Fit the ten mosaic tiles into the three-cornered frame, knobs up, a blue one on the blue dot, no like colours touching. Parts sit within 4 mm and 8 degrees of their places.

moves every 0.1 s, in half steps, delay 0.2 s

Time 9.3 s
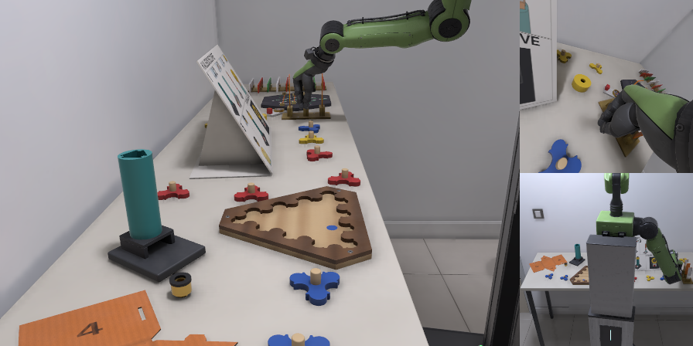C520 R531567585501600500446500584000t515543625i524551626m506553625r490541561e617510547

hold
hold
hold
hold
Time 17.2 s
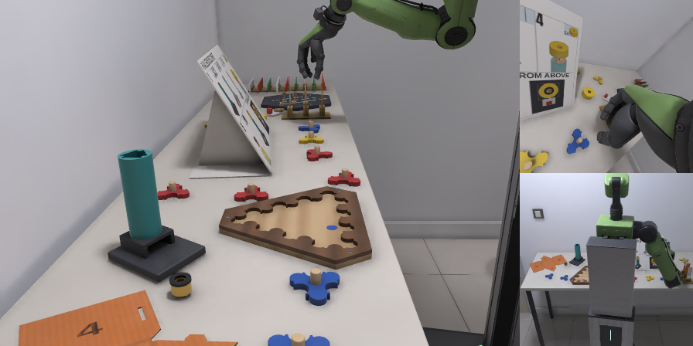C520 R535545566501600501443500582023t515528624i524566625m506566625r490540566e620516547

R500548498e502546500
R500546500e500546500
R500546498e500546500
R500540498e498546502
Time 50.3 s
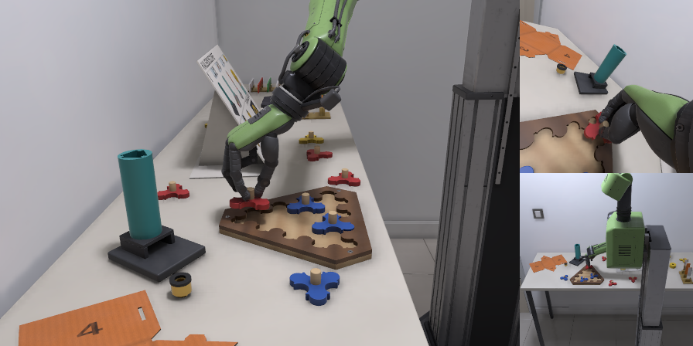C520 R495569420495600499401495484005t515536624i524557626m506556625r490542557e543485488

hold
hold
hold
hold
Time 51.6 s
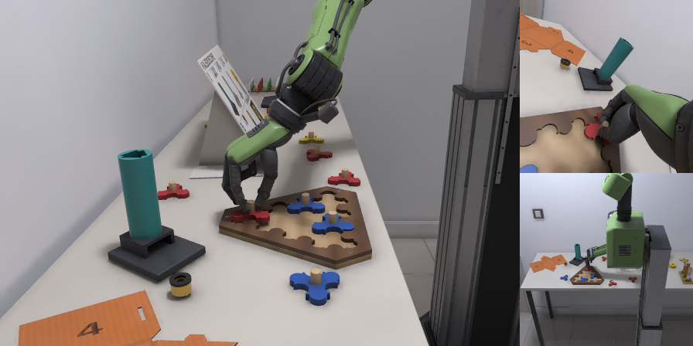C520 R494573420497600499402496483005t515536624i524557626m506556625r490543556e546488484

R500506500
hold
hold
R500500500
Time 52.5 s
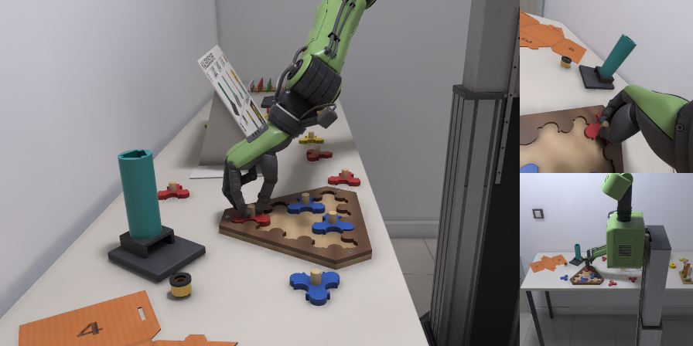C520 R494575420497600499402497483005t515536624i524557626m506556625r490543556e547489483

Rt500499500i500501500m500501500r500500499
Rt500498500i500502500m500502500r500500499
Rt500497500i500503500m500503500
hold
hold
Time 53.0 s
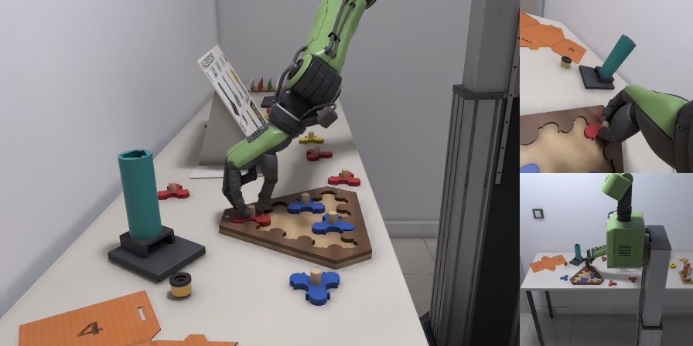C520 R494575420497600499402497483008t515535624i524559626m506558625r490543556e547489483

hold
R500498500t500495500i500503500m500503500r500500501
R500490500t500491500i500505500m500506500r500498504
R500476498500500504500t500494500i500505499r500499505
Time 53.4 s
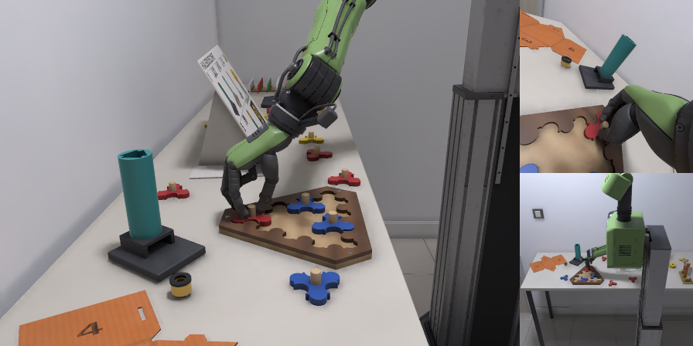C520 R494575420497600499402497483011t515534624i524561626m506560625r490543556e547489483

R503456490500500506500t500498500r500499505
R512444475500496506500r500499505
R527456442500488502500r500499504
R541472410502480498500r500499503
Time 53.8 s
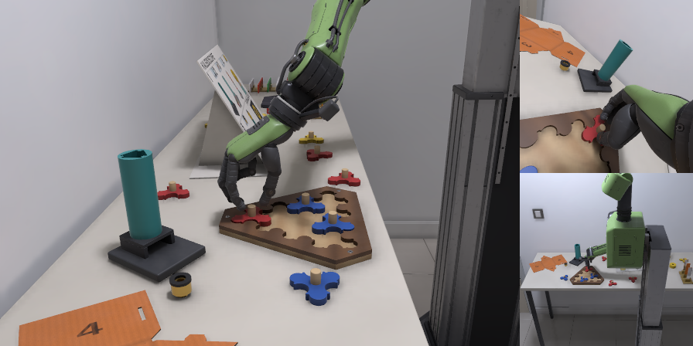C520 R494570419495600499402495483023t515527624i524566625m507565625r490542561e545487485

R549486390502476496500
R553494383504474494500r500500501
R553500385504472494500
R551502390504474494500
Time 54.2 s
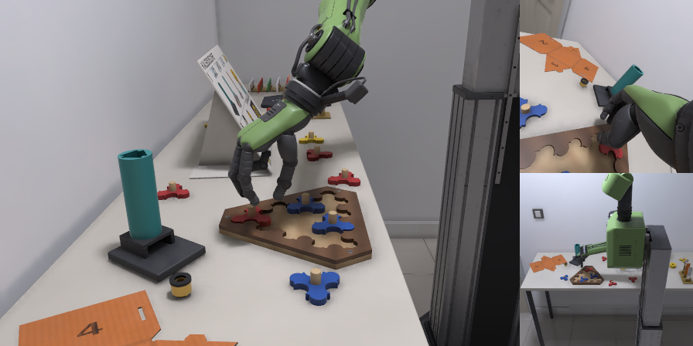C520 R502563403496600500404496471023t515528624i524566625m507566625r490540565e547490478

R547502406502478494500
R538502425502482494500
R524502452502488498500
R514500473502492498500
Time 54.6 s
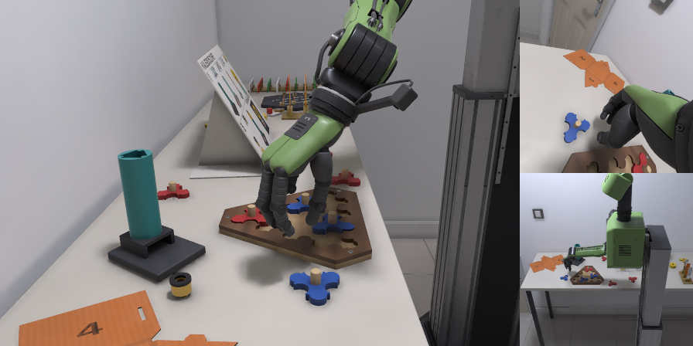C520 R512564381501600502411501454023t515528624i524566625m507566625r490541566e555496461

R505500490
hold
hold
hold
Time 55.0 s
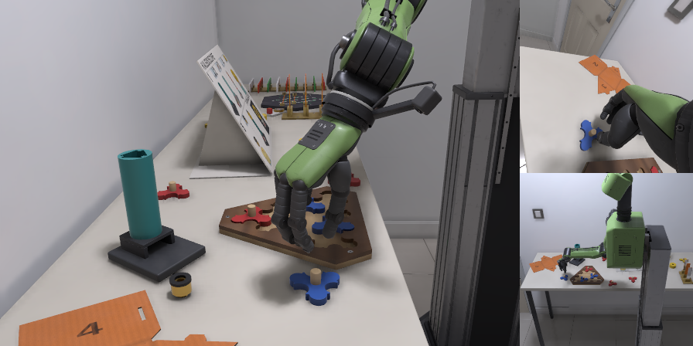C520 R515564374502600503414503449023t515528624i524566625m507566625r490541566e557497454

hold
R500508500m500499500
R500518500500498498500t500505499i499498500m500497499r500500499
R502532500500496498500t500503500m500497500r500500501
R502540500500494498500i500499500m500499500r500499500
R500540500t501505499i500498499m500497499r500500498
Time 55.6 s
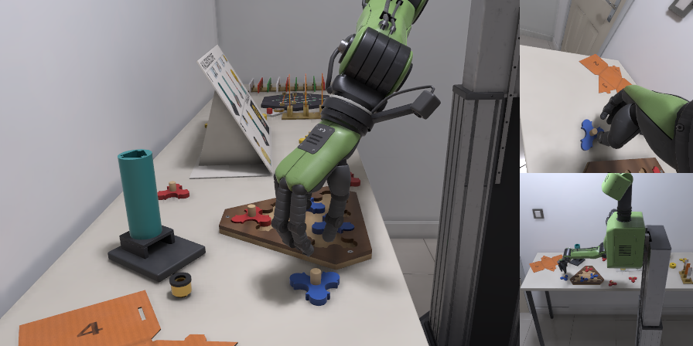C520 R516566374503600503415504448022t515529624i524566625m506565625r490541566e558497453

R500536500498496498500t500499500i501500500m500499500r500500499
R500530502t500503499i500498500m500497499
R500522502500496500500t500498501i500502501m500501501r500500502
R500512500500498500500t500503500i499499500m500499500r500500501
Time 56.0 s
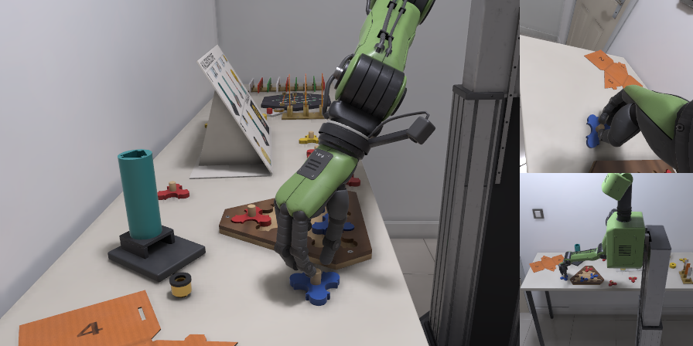C520 R516574374504600503416505445014t515533623i524564625m506562625r490540564e560497450

R500506500t500498501i500499500m500502501r500500501
Rm500501500
hold
Rt500503500i500497500m500496500
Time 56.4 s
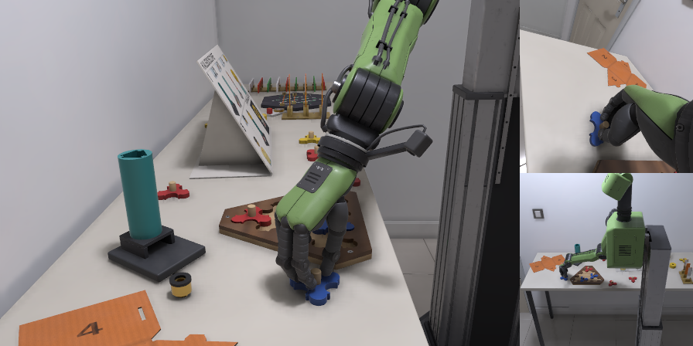C520 R516577374504600503417505444014t515533624i523563625m507561625r490540566e560497449

Rt500505500i500496500m500495500
Ri500496500m500495500
Rt500504500i500496500m500495500
Rt500499500i500495500m500495500
Rt500502500i499500500m500499500
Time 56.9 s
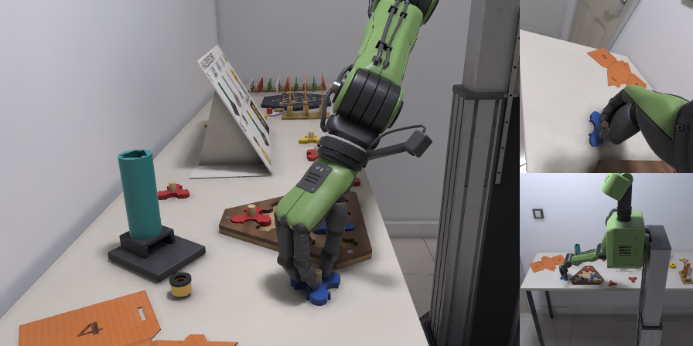C520 R516577374504600502417505444009t515535624i524559625m507558625r490540566e560497449

Rt500507498i499499499m500499498r500500498
Rt501511497i499499499m499499498r500500497
Rt501509497m499497498
R500494500i499495499m500495499r500500497
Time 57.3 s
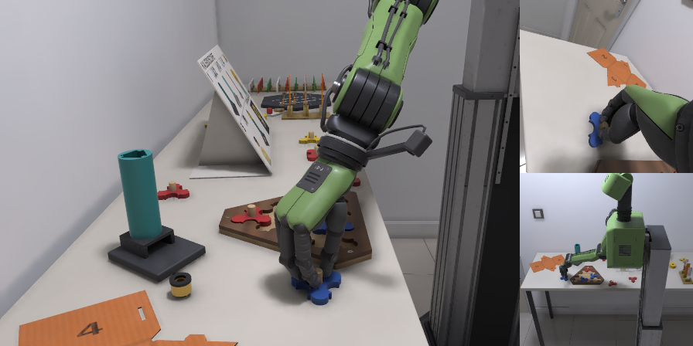C520 R516577374504600502417505444007t515535625i523558625m507556626r490540566e560497449

R500486498t500507498r500500497
R498474498500504502500t500505498m500497499
R498464498r500500497
R500454500500506502500t500507498
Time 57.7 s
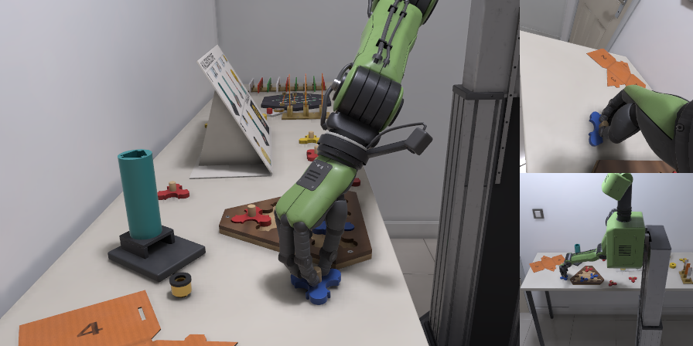C520 R516576374504600503417505444005t516537624i524559626m506556625r490540562e560497449

R504452502500506502500r500501498
R504460502
R502472500500502502500
R502488500t500507498r500501499
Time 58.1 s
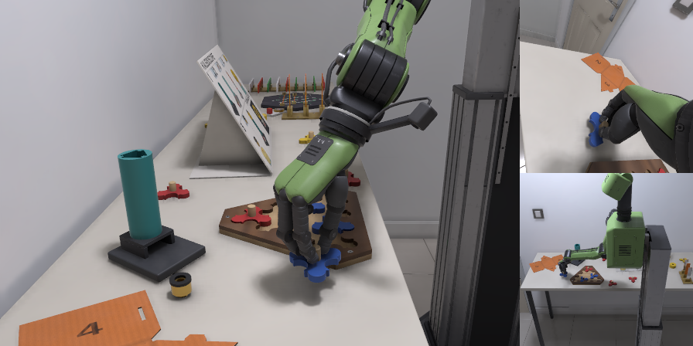C520 R515567374503600502415504447005t515537624i523558626m506555625r490541559e558497453

hold
R502500500
hold
R500500502500502500500
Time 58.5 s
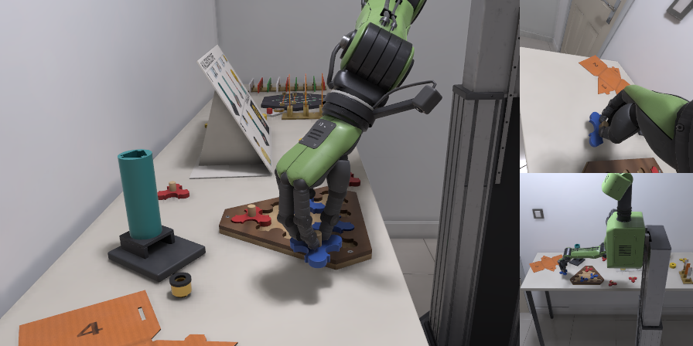C520 R516564374502600503415503448005t515537624i523558626m506556625r490542558e557497455

R498500506502506498500
R495498514502512498500
R490494527502522496500
R485492543502534496500
R480490556502544496500
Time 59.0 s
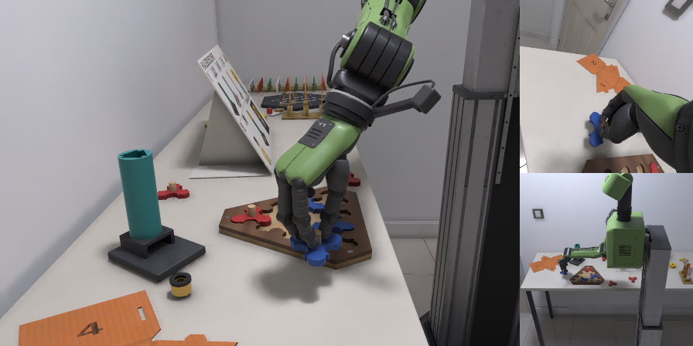C520 R515563375503600503412504452005t515537624i523558626m506556625r490542558e557497455

R479488566502552498500
R478486572502558500500t499507498
R478486576502560502500i499495498r500501499
R478486578502560506500
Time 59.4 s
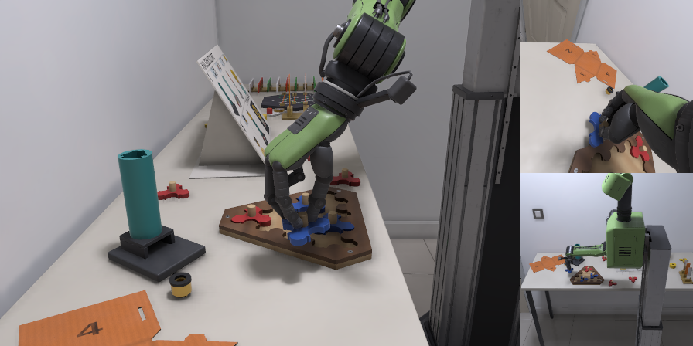C520 R512562386507600502402507480005t515537624i523558626m506556625r490542558e554496460

R480484578501560510500t500507498
R482484574501558512500
R483486566499552512500
R488490547501536510500
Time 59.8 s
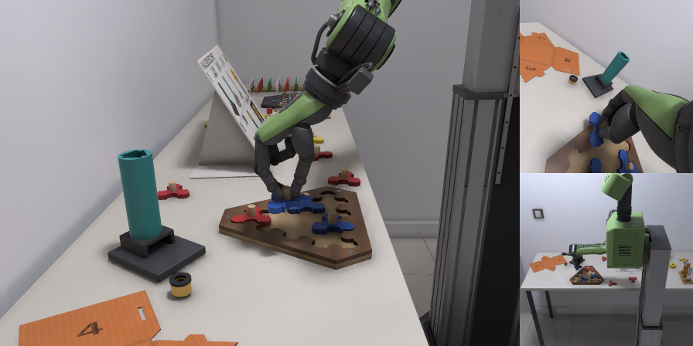C520 R508559402504600501403503523005t514537624i523558625m506556625r490543557e551494466

R494494529500522506500
R497496512500510504500
R498498504
hold
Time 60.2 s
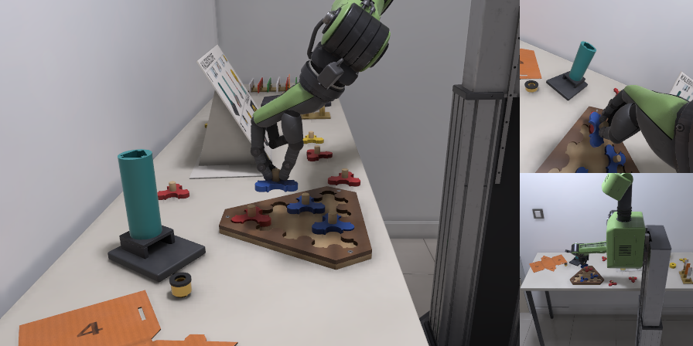C520 R505557412497600500413497549005t514537624i523558625m506556625r490543557e549493469

hold
hold
R500510500e500510498
R500526500e500526498
R502542500e502542498
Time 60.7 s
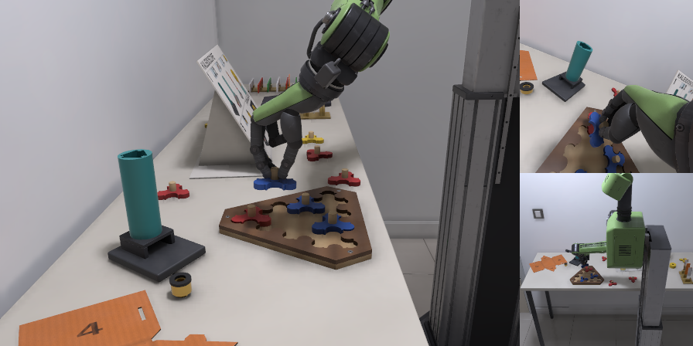C520 R505557413496600500413496550005t514537624i523558625m506556625r490543557e549492470

R502552498e502548498
R502552498e502548498
R500544498e500546498
R500530498e498536500
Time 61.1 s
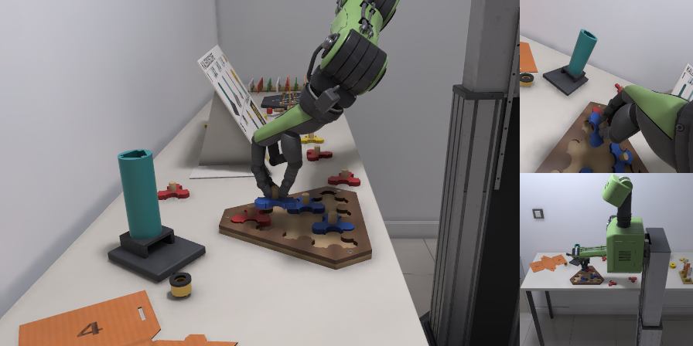C520 R505566413496600500413497550005t514537624i523558625m506556625r490543557e549500470

R500514500
Rt502508498
hold
hold
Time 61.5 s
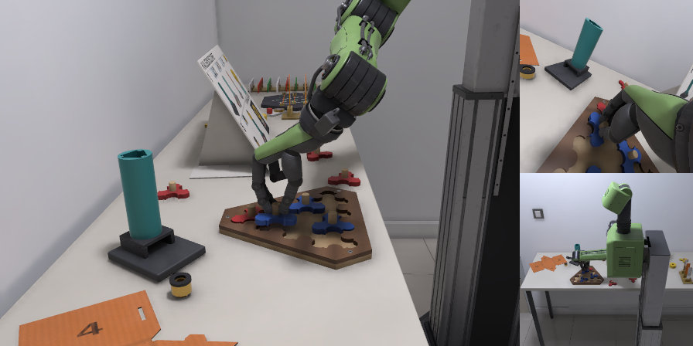C520 R505571413496600500413496550005t514537624i523558625m506556625r490543557e549507470

hold
hold
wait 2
R504500500500502500500
R504502498502504498500
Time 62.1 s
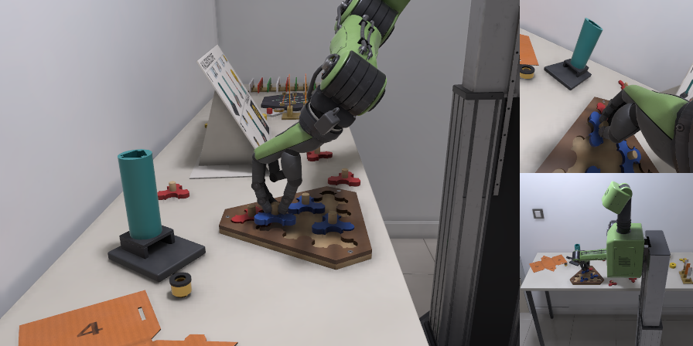C520 R505571413496600500413496550005t515537624i523558625m506556625r490543557e549507470

R504502498502504498500
R504504498500504498500
R502506500
R500510500
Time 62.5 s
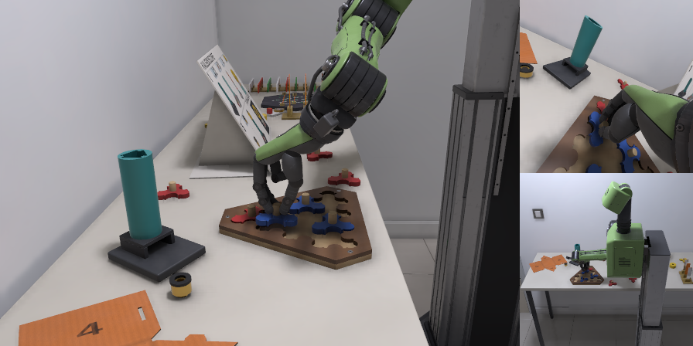C520 R505572413497600501415497552005t515537624i523558625m506556625r490543557e549507469

R500510500t500507498i499494498
R500510500
R500508500498500500500
R500508500
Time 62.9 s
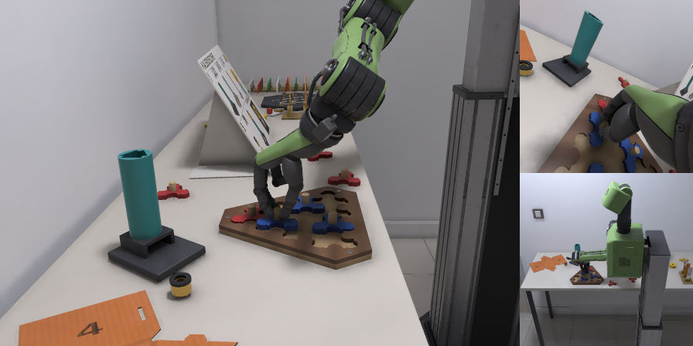C520 R505573413498600501415498553005t515537624i523558625m506556625r490543557e550508468

R500506500500500500500
hold
hold
R500500500
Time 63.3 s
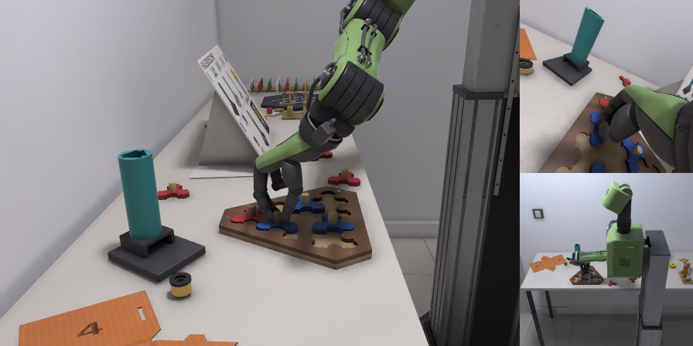C520 R505575413498600500415498553005t515537624i524558625m506556625r490543557e550508468

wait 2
Rt500505499i499496499m500499500
Rt500503499i500497499r500500501
Rt500501500i500499500m500499500r500500501
Rt500499500i500501500m500501500r500500499
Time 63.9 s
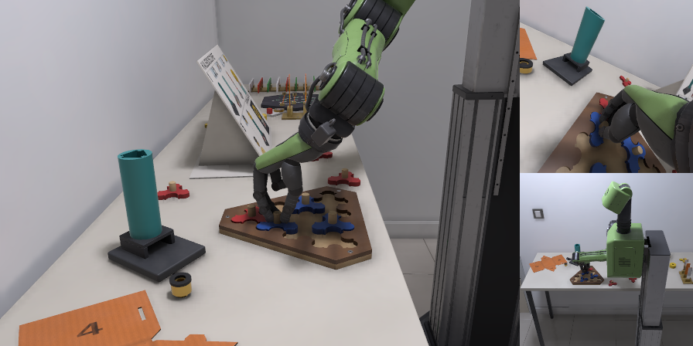C520 R505575413498600500415498553005t515537624i524558626m506556625r490543557e550508468

Rt500498500i500502500m500502500r500500499
Rt500497500i500503500m500503500
hold
Ri500501500m500502500r500500501
Ri500499500m500502500r500498505
R500498500t500497500i500502500m500504500r500499505
R500488500t500495500i500504500m500506500r500499505
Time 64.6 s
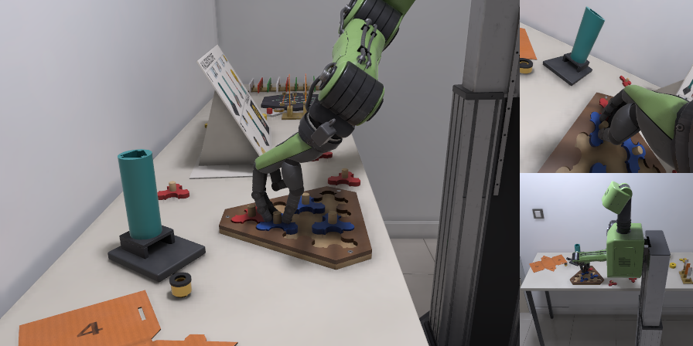C520 R505575413498600500415498553012t515533625i524562626m506559626r490543556e550508468

R502472500502498502500r500499505
R514450501504492504500
R528436504504482504500r500499503
R555440510504464502500
